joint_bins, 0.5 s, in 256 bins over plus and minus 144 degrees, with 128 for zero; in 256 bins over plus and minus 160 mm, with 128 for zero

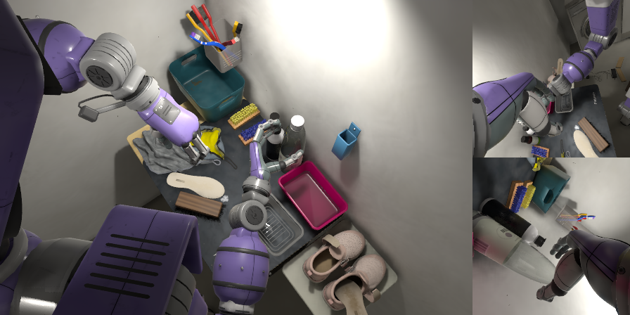R joints 3 15 5 116 -47 -11 -28, 479 -337 201, 70 -71 0, 71 70 -1, 75, tips 15 2 124, 21 92 125, 4 92 126, -12 92 121. L joints 117 16 -87 107 104 -59 -19, 347 -129 346, 2 3 -100, 31 95 4, 46, tips 15 -16 124, 23 -78 125, 6 -77 125, -10 -40 66. Torso joints 448. Camera 58 -325 957, 42 12 -90, 17 -98 -5

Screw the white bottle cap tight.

125 126 127 132 127 127 127 198 128 128 128 128 128 128 128 128 128 128 128 128 128 128 128 128 128 128 128 123 128 128 128 128 128 128 128 128 128 128 128 128 128
